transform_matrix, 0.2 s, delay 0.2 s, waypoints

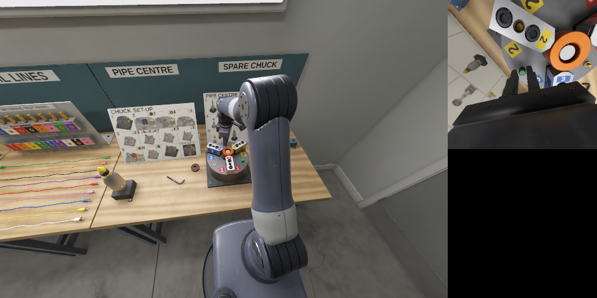R 550 90 117, -1 0 -100, -96 28 1, 20. Base. Head -5 50. Camera 18 147 699, 64 -6 -77, -9 -100 0
matrix: -0.282 -0.959 -0.006 0.550 -0.959 0.282 0.004 0.090 -0.002 0.007 -1.000 0.117; gripper: 0.020
base: 0.000 0.000 0.000
head: -0.088 0.874

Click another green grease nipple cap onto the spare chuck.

matrix: -0.282 -0.959 -0.005 0.551 -0.959 0.282 0.004 0.090 -0.002 0.006 -1.000 0.121; gripper: 0.028
head: -0.097 0.868
